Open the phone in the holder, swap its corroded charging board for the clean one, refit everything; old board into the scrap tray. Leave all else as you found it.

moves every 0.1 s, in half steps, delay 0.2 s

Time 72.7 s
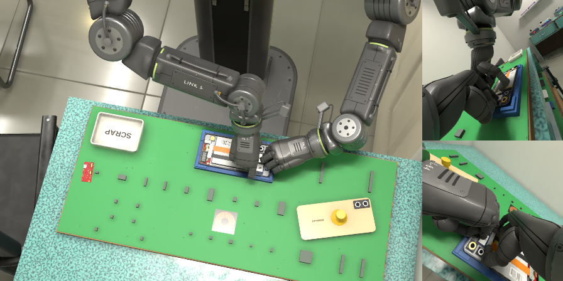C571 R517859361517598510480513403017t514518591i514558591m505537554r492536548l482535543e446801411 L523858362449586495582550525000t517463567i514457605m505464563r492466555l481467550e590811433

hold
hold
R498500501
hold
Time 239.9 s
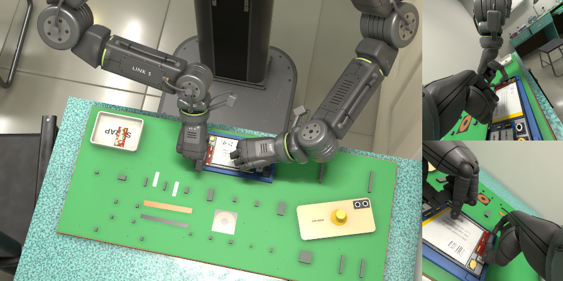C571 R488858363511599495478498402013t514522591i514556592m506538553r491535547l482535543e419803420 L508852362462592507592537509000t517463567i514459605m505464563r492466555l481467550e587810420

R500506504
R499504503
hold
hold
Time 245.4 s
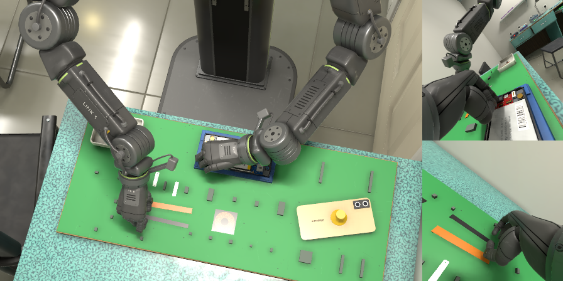C571 R456860330513599495475498403006t514526591i515553591m506537562r492534555l482533550e414792413 L489857363461592506592539509000t517463567i514460605m505464563r492466555l481467550e573815416

hold
hold
R505510496 L499502503
R510518492500498500500 L501482502i500501500
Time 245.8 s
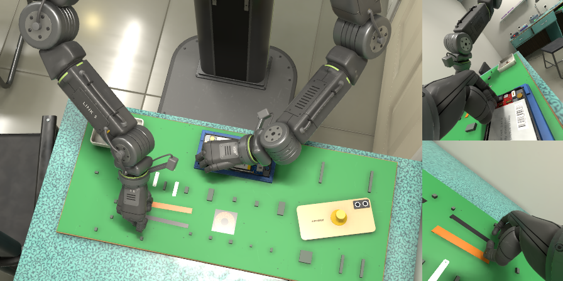C571 R456860330513599495475498403006t514526591i515553591m506537562r492534555l482533550e414792413 L489857363461592506592539509000t517463567i514460605m505464563r492466555l481467550e573815416

R511522494 L515468499
R506518498 L534460494501500502500
R502510506498500501500 L568472487
L592486483i500499500
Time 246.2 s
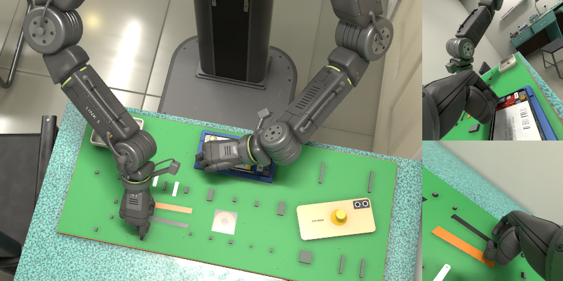C571 R457863329513599496476499403006t514526591i515553591m506537562r492534555l482533550e416793412 L491853362462592507592538509000t517463567i515461604m505464563r492466555l481467550e576814416

L606494475500500500500
L605498473
L592500476
L577500482499500498500i500499500
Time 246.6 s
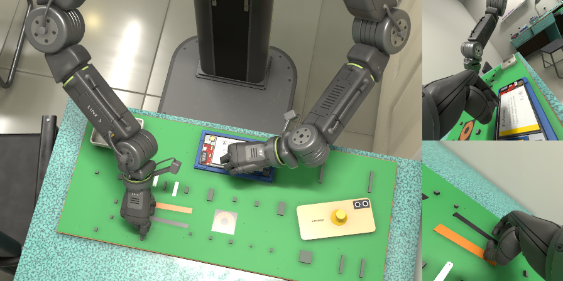C571 R458864329513599495476498403006t514526590i515553591m506537562r492534555l482533550e417794413 L507851359461592507592538509000t517463568i515462604m505464563r492466555l481467550e585810417

L555500488
L540500492i499497501
L522500496
hold
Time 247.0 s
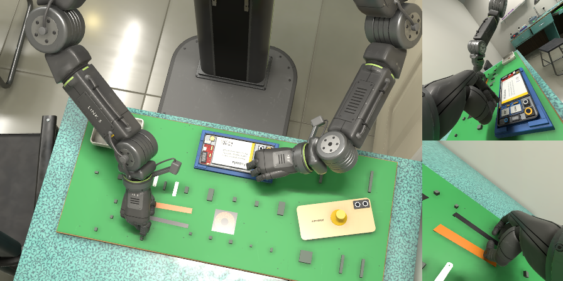C571 R458864329513599495476498403006t514526590i515553591m506537562r492534555l482533550e417794413 L518851356461592506592538509000t517463568i515462604m505464563r492466555l481467550e589808417

Rt501499501 Li500499500
Li500499500
hold
Li500499501
Rt500504501i500495500 Li500499500
hold
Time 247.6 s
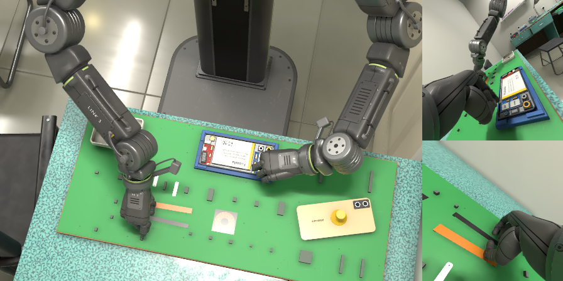C571 R458864329513599495476498403006t515526590i515553591m506537562r492534555l482533550e417794413 L520851355462592507592538509000t517463568i515462604m505464563r492466555l481467550e589807417

Ri501495500 Li499498501
Rt500503500i501495500 Li499500500
Ri501495500
Rt500498500i500499500 Li500499500
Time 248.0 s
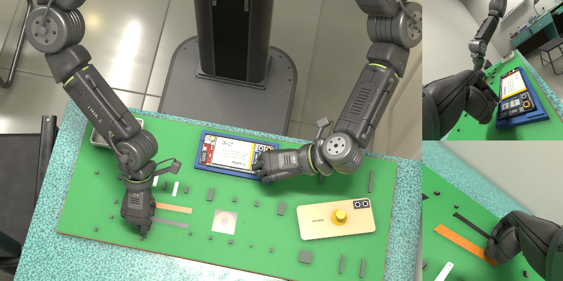C571 R458864329513599495476498403000t515530590i515548592m506537562r492534555l482533550e417794413 L520851355462592507592538509000t517463567i514460604m505464563r492466555l481467550e589807417

Rt500501498i500498498m500500499r500500499l501500499 Li500499500
Rt500503498i500497498m500500497r500500497l501500498 Li500500501
Rt500504498i500496498 Li500502500
R499500503m500500497l500500498 Li500501500
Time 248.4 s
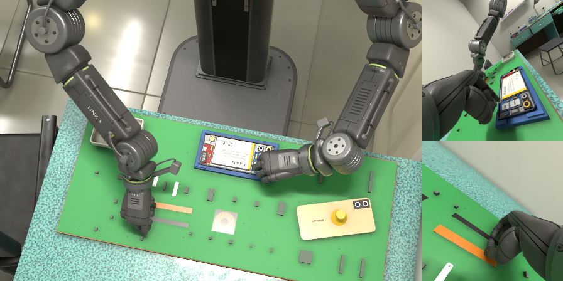C571 R458864329513599495476498403000t515529590i516546591m506537561r492534554l482533549e417794413 L520852355462592507592538509000t517463567i515460604m505464563r492466555l481467550e589807417

Rm500500497r500500498l500500498 Li500499500
Rr500500498
Rm500500497r500500498l500500498 Li500499500
hold
Li500499500
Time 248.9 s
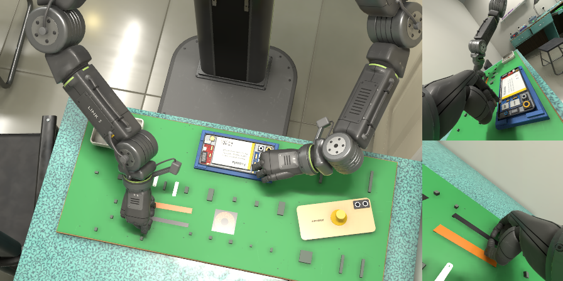C571 R458864329513599495476498403000t514529590i516546591m506537556r492534551l482533546e417794413 L520851355462592507592538509000t517463567i515462604m505464563r492466555l481467550e589807417

Rr500501499l500501499 Li500499500
Li500499500
Li499497501
R499500503
R499492503 Li499496501
R499480503 Li500499500
R505460507 Li500499500
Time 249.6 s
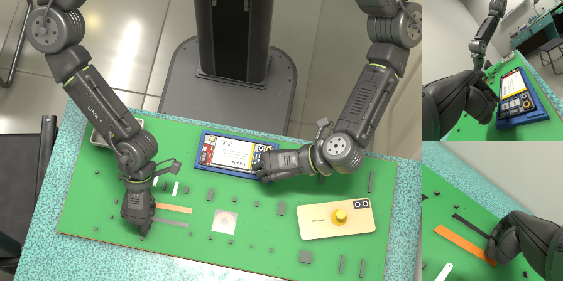C571 R458863329512599495476498403000t514529590i516546591m506537556r492534550l482534545e417794413 L520851355462592507592538509000t517463568i515461604m505464563r492466555l481467550e589807417

R514444516t501504499m500500499r500501499
R540450538t501502500i500498500e484492502
R567468560m500500501r500501500e495504504
R586486577500498500500i501498499r500500501
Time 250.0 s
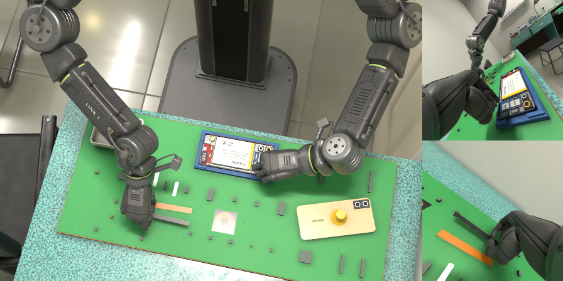C571 R459857330512599495476498403000t514530590i516546591m506537555r492535549l482534545e414792413 L519852355462592507592538509000t517463568i515462604m505464563r492466555l481467550e589807417

R595496584t500503499
R598498585t500503498i500497497m500500499r500500499
R597500588502498499500i500497498
R594500585t500504498i500495498e541528506
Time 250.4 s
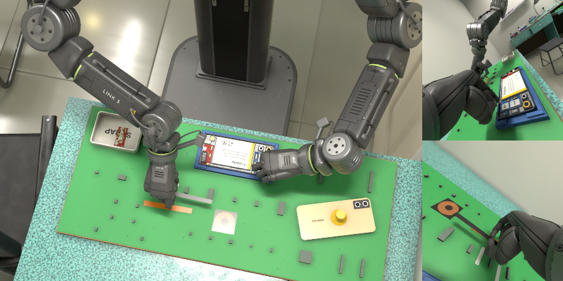C571 R475855344512599494477498403000t515530590i516546592m506537556r492535550l482534545e416796415 L520851355462592507592538509000t517463568i515462604m505464563r492466555l481467550e590808417

R590500580500498500500e542524504
R577504569500498500500t501503499i501497498
R564510557t500502499i500497498m500500501r500500501
R540520538l500500501
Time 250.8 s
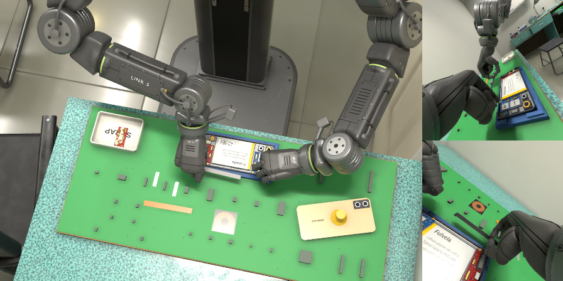C571 R491855358512599495478498403000t515530590i516545592m506537555r492535549l482534545e422801416 L520851355462592507592538509000t517463568i515462604m505464563r492466555l481467550e590808417

R521524522m500500502
R506520511r500499501
hold
hold
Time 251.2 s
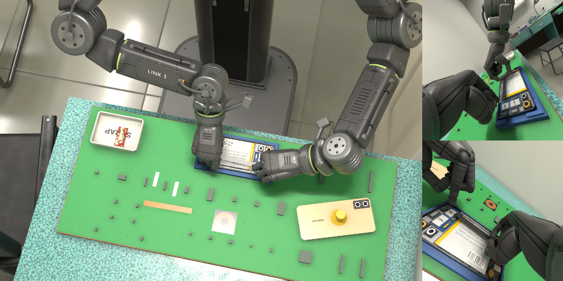C571 R496858362512599495478498402000t515530590i516545592m506537556r492535550l482534545e426803417 L520852355462592507592538509000t517463568i515462604m505464563r492466555l481467550e589808417

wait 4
L499498503
hold
hold
R497500503500496500500
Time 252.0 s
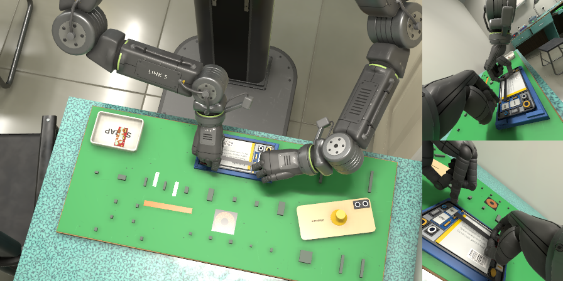C571 R496859362512599495478498402000t515529590i516545591m506537557r492534550l482534546e426804418 L520851355462592507592538509000t517463568i515462604m505464563r492466555l481467550e590808417

R496500506500492500500
R496502506
R497502503
Rt500503499i500498500
hold
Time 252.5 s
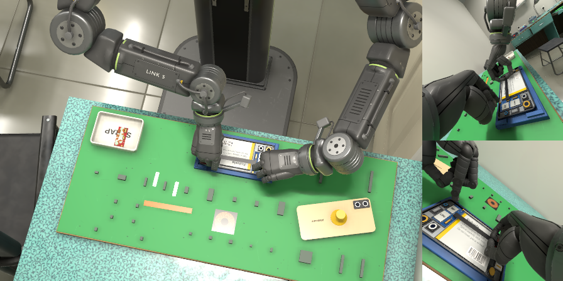C571 R496859363513599496481498402000t515529590i516545591m506537557r492534550l482534546e425803418 L520851355462592507592538509000t517463568i515462604m505464563r492466555l481467550e590808417

R499500503
hold
Rt500504498
Rt500505498i500498499
Rt501505497i501497498m500500499r500501499 L486500507
Rt501506497m500500498l501500499 L465502515502500499500
L443504525
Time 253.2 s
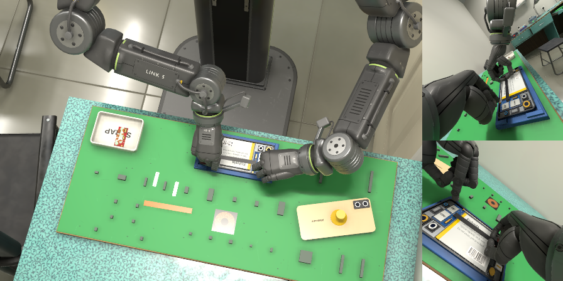C571 R496859363513599496481498402000t515530591i516545592m506537557r492535550l482534546e425803418 L519851355462592507592538509000t517463568i515462604m505464563r492466555l481467550e589808417

L428506529
L428512531
Ri500496499 L441522524
L462528518
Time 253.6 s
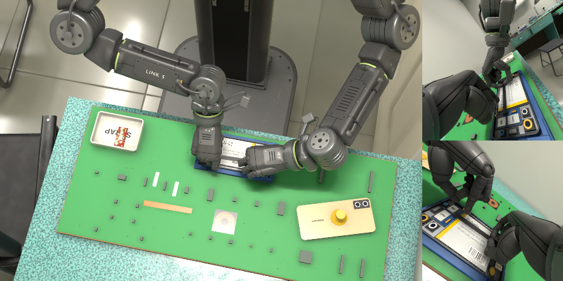C571 R496859363513599496481498402000t515530590i516545591m506537555r492535550l482534545e425803418 L509853359462592508592537509000t517463568i515462604m505464563r492466555l481467550e585810418

L480530510
L493522505
Li499497501
L499512503499500498500
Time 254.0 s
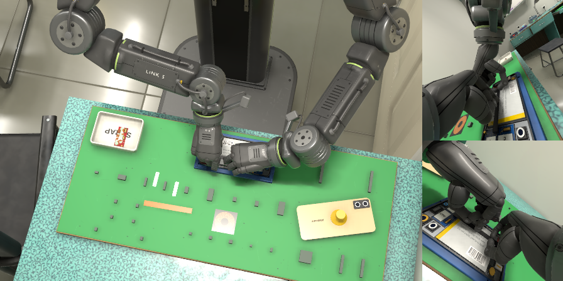C571 R496859363512599496481498402000t515530591i516545592m506537555r492535550l482534545e425803418 L504857361462592507592538509000t517464568i515463603m505464563r492466555l481467550e582812418

Rm500501499r499501498l500501499 Li499496501
Li499497501
L499512503
Rt501505497i501496498m500500499r500500499l500500499
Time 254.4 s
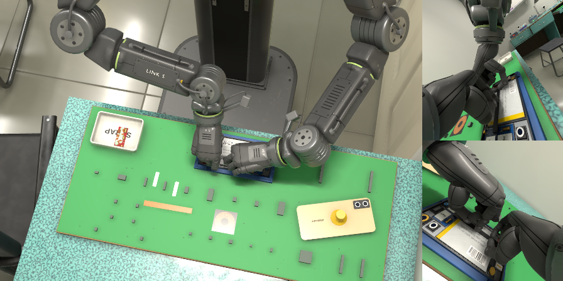C571 R496859363512599496481498402000t515530591i516546592m506538554r491536548l482535544e425803418 L504857361462592507592538509000t517464568i515463604m505464563r492466555l481467550e582812418

Rt500502499i500499499m500499500r501500500l500499500 Li499496501
Rt500499500i500501500r500500501l500500501
Rt500498500m500500501r500500501 Li499496501
Rt500497500i500502500
Rt500496500i499503500
Rt500494500i499505500
Rt500494501i499506500
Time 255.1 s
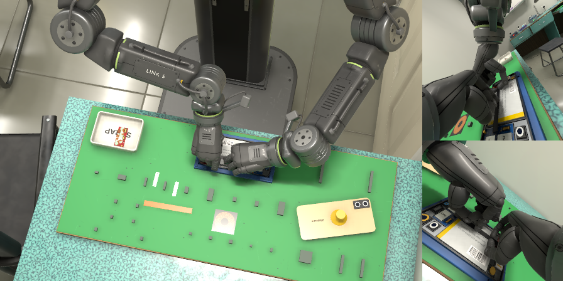C571 R496859363513599496481498402001t515528590i516547592m506537555r491536549l482535544e425803418 L504857361462592507592538509000t517464568i515463604m505464563r492466555l481467550e582812418

Rt500495501i499506500 Li499495502
Ri499507501
Rt500496502 Li499494502
R497494497i499506501 Li499492502
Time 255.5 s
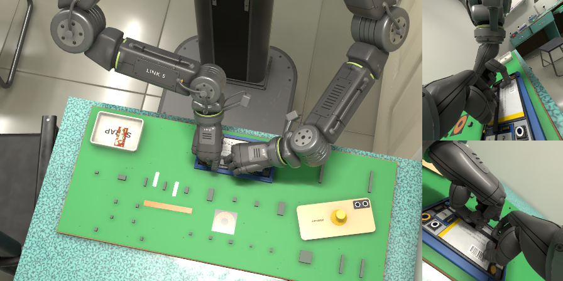C571 R496860363513599496481498402006t515525589i515549591m506538555r491536549l482535545e425804418 L504857361462592507592538509000t517463568i515462604m505464563r492466555l481467550e582812418

R497492497t500499502m499499508r500498507l501498506 Li499492502
R498486501t499500500i500498500 Li499491502
R498480501t500504498i501494498m500500505r500499504l500499503
R496482501t500503499i500498499m500500502r500500502l500500501 Li498491502
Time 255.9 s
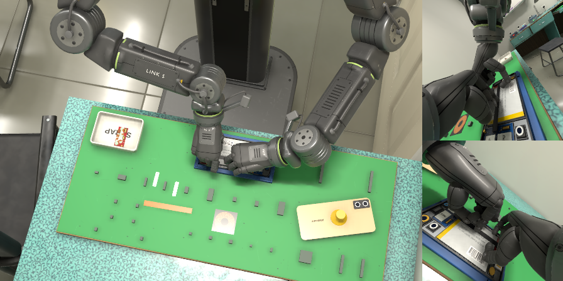C571 R496858363512599496481498402010t515523591i514554592m505536560r492534554l482533549e425803418 L505857361462592507592538509000t517463567i515462604m505464563r492466555l481467550e582812418

R496490501i500499499
Rt500504499i500498499m500500499r500500499l500500499
Rt500499500i500500501m500500501r500499500l500500501 Li498491502
Rt500501499i500498499m500500499r500500499l501500500 Li498490502
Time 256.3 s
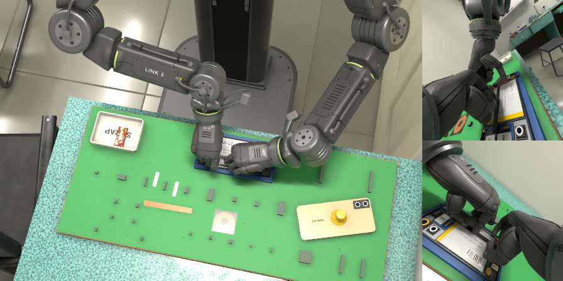C571 R496856363512599496481498402005t515526590i515551591m505536562r492534555l482533550e425803418 L505857361462592507592538509000t517463567i515462604m505464563r492466555l481467550e582812418

Rt500500501i500502501m500500501r500500501l500500501
hold
Rt500500501 Li498490502
R497500499 Li498489502
hold
hold
Li498488502
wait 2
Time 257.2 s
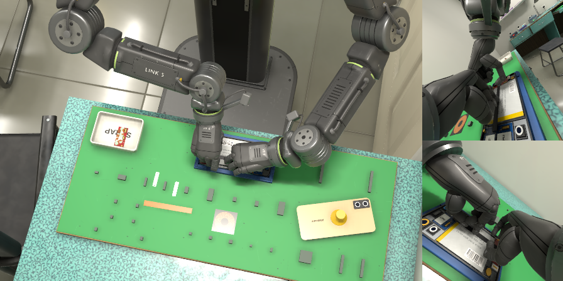C571 R496856363512599496481498402005t515527591i515552592m505536562r492534555l482533550e425803418 L505857361462592507592538509000t517463567i515461604m505464563r492466555l481467550e582812418

R482486492t500498500i499502500 L494496502i498487503
R464476479e471478492 L498482501
R435476458e453470490 L513470500i498487502
R413486443i500501500e446464492 L536462499i500498500
R397494436 L559472499i501506499
R391496432 L573484496i501507498
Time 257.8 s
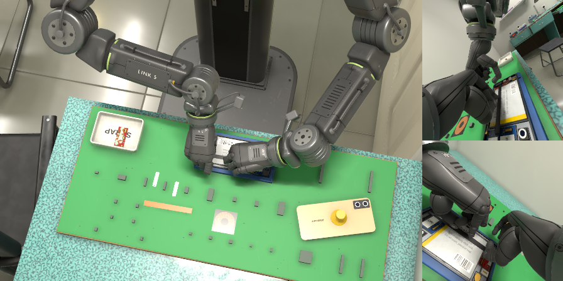C571 R489854358513599496481498402008t514525591i515554592m505536562r492534555l482533550e418799416 L505854361462592507592537509000t517463567i513452607m505464563r492466555l481467550e585811419

R390498430 L571494495i501505499
R392500429 L558498495
R402508436 L535500497
R416516448e481480494 L517500500
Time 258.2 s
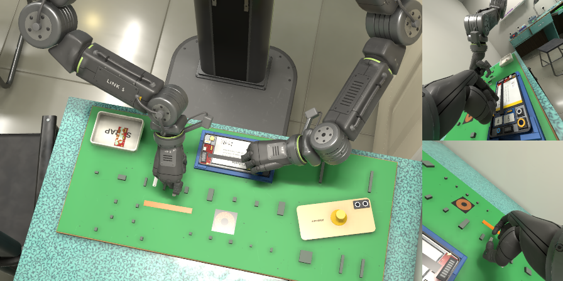C571 R471853346513599496482498402008t515525591i515554592m505536562r492534555l482533550e410793417 L517851360462592507592537509000t517463567i514459605m505464563r492466555l481467550e591808420

R445530467e496492495
R470538483
R490532495
hold
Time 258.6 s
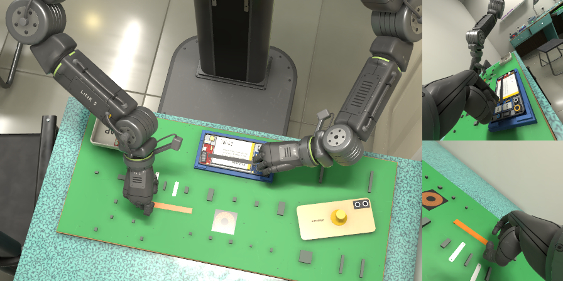C571 R458856337513599496482498402008t514525591i515554592m505536562r492534555l482533550e408791416 L520851360462592507592537509000t517463567i515459605m505464563r492466555l481467550e592807421

hold
hold
hold
hold
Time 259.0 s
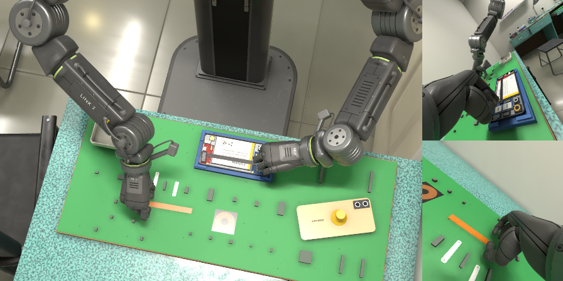C571 R458860337513599496481498402008t514525591i515554592m505536562r492534555l482533550e409792416 L520851360462592507592537509000t517463567i515460605m505464563r492466555l481467550e592807421

hold
R501498504
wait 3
R505508502
R511518502500502500500
R511522502
R507520502
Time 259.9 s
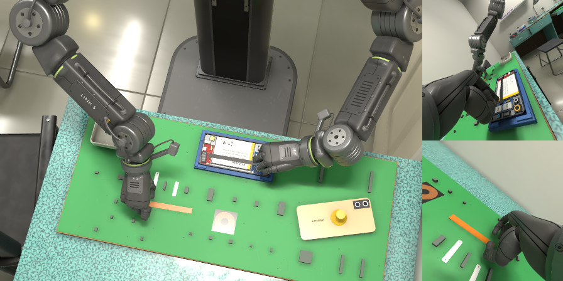C571 R458860337513599496481498402008t514525591i515554592m505536562r492534555l482533550e410793416 L520851360462592507592537509000t517463567i515459605m505464563r492466555l481467550e592807421

hold
hold
hold
hold
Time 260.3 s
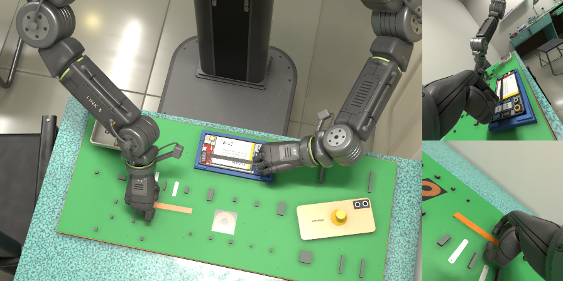C571 R460863337513599496481498402008t515525590i515554592m505536562r492534555l482533550e412794416 L520851360462592507592537509000t517463567i515460605m505464563r492466555l481467550e592807421

hold
R499502503
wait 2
Rt500502500i500497500
Rt500505500i501495500
R498502501
Ri501495500
R499502503i500495500
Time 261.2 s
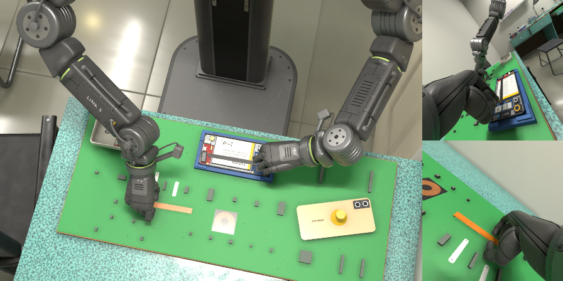C571 R460864337512599496481498402004t515527590i515551592m505536562r492534555l482533550e412794416 L520851360462592507592537509000t517463567i515459605m505464563r492466555l481467550e592807421

Rt500497500i500499500
Rt500500499i500498498m500500499r500500499l501500499
Rt500501499i500497498m500500497r500500497l501500498
Rt500504499i500496499
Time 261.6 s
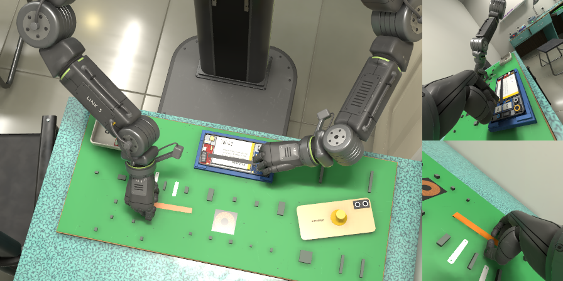C571 R460864337512599496481498402002t515528590i515549591m505536562r492534555l482533550e412794416 L520851360462592507592537509000t517463567i515460605m505464563r492466555l481467550e592807421

Rm500500497l500500498
Rm500500497r500500498l500500498
Rr500500498
Rm500500498r500500498l500500498
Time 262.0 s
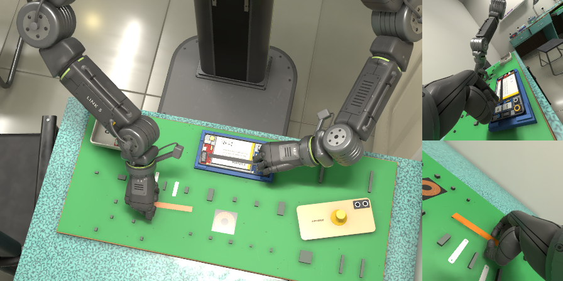C571 R460864337512599496481498402002t515528590i515548591m505536558r492534552l482533547e412794416 L520851360462592507592537509000t517463567i515460605m505464563r492466555l481467550e592807421

Rm500500498r500501498
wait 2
R499494503m500501499r500501499l500501499 L500500500
R499482503
R502460506 L500500500
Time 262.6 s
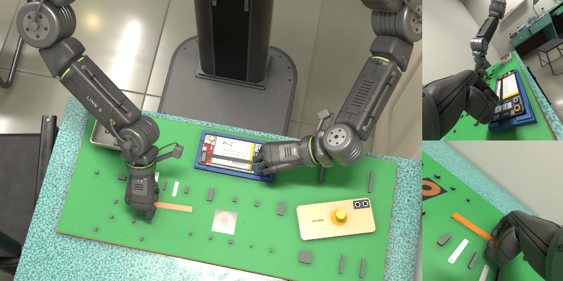C571 R460864337512599496481498402002t515528590i515548591m506537555r492535550l482533545e412794416 L520851360462592507592537509000t517463567i515460605m505464563r492466555l481467550e592807421

R513444512
R539450535e491490499
R566468556m500500501e505506502
R585486573500502500500e519520506
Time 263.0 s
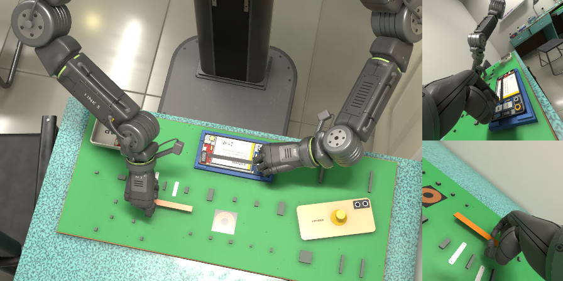C571 R461857338512599496480498402001t515529590i515548592m506537555r492535549l482534545e410793416 L520852359462592507592537509000t517463567i515460605m505464563r492466555l481467550e592807420

R595494578i501496498e532530505
R596496579t501504498m500500499e540532504
R596498579e544532505
R593498576500502500500t500503499e548532503
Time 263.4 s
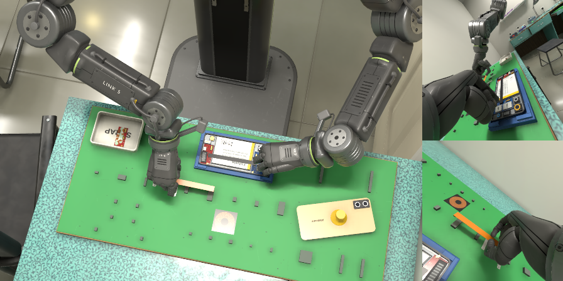C571 R477855351512599495480498402001t515529590i516547592m506537555r492535549l482534545e413797417 L520852359462592507592537509000t517463567i515460605m505464563r492466555l481467550e592807420

R586500575t500502499i500498499m500500501e551532505
R575504564r500500501l500500501e549528505
R560510552m500500502e541524506
R539520535e530518506
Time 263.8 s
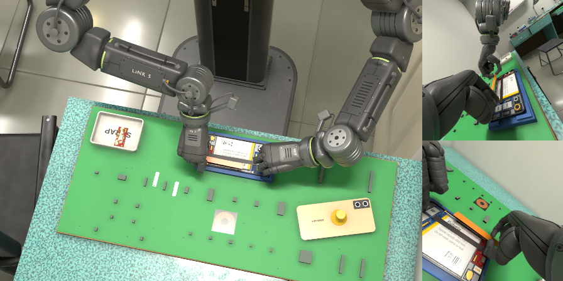C571 R492855363512599495478498402001t515529590i515547592m506537555r492535549l482534545e421802418 L521852359462592507592537509000t517463567i515460605m505464563r492466555l481467550e592807420

R518526519
hold
R500512504
R499502503
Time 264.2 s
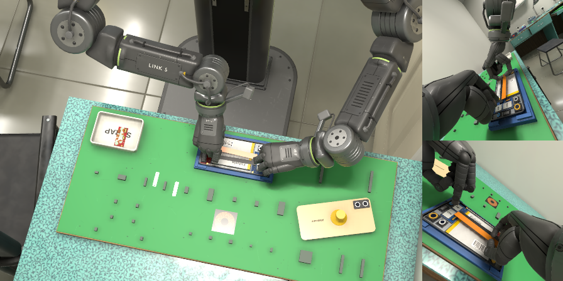C571 R497858367512599495478498402001t515529590i515548592m506537556r492535550l482534546e425805419 L521852359462592507592537509000t517463567i515460605m505464563r492466555l481467550e592807420

hold
hold
R499498503499496498500
R499500503499492498500
R499502503500492500500
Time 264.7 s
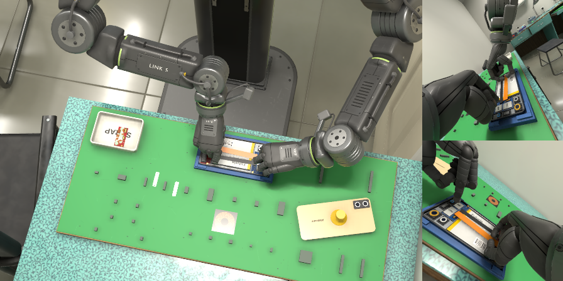C571 R497859367512599495479498402001t515529590i515547592m506537556r492535550l482534546e425805420 L521852359462592507592537509000t517463567i515460605m505464563r492466555l481467550e592807420

R498502501
R498502501500498500500
hold
hold
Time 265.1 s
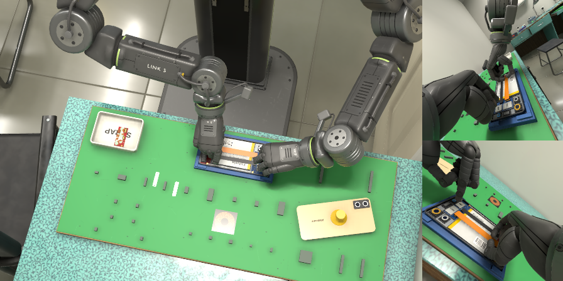C571 R497859367512599496482498402001t515529590i515547591m506537556r492535550l482534546e425804419 L520852359462592507592537509000t517463567i515460605m505464563r492466555l481467550e592807420

hold
L476500511
L455504521498502501500
L432506530
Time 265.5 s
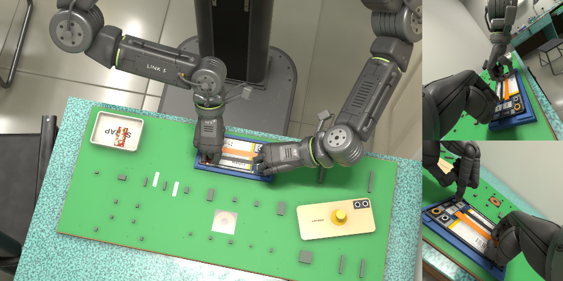C571 R497859367513599496483498402001t515528590i515547591m506537556r492535550l482534546e425804420 L520852360462592507592537509000t517463567i515460605m505464563r492466555l481467550e592807420

L425508534
L434516529
L451524523
L471528513
